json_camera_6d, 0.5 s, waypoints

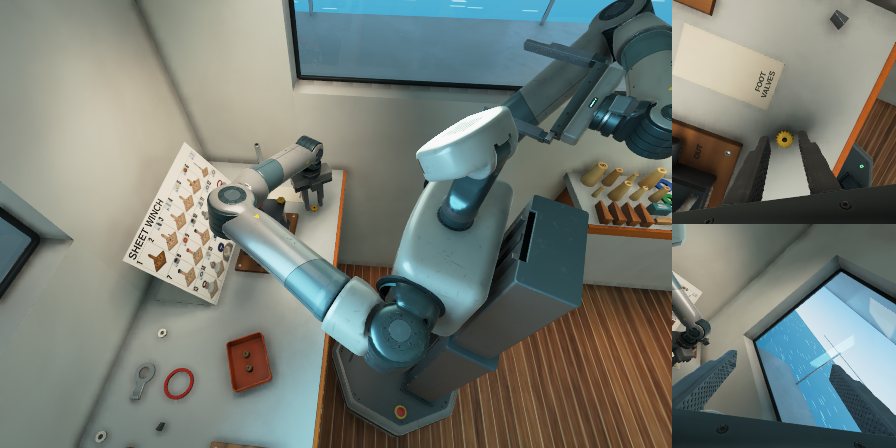R 346 -287 654, -71 -53 46, 48 -85 -23, 128. L -80 -70 1180, 0 57 82, 91 -34 23, 38. Base. Camera 1783, 0 -57 -82
{"right": {"position": [0.346, -0.287, 0.654], "rotation": [-0.511, -0.057, -0.858, 0.479, -0.847, -0.229], "gripper": 0.128}, "left": {"position": [-0.080, -0.070, 1.180], "rotation": [-0.411, -0.751, 0.517, 0.911, -0.340, 0.232], "gripper": 0.038}, "base": [0.000, 0.000, 0.000]}

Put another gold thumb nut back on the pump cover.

{"right": {"position": [0.346, -0.287, 0.654], "rotation": [-0.511, -0.057, -0.858, 0.479, -0.847, -0.229], "gripper": 0.128}, "left": {"position": [-0.079, -0.060, 1.193], "rotation": [-0.411, -0.751, 0.517, 0.911, -0.340, 0.231], "gripper": 0.038}, "base": [0.000, 0.000, 0.000]}
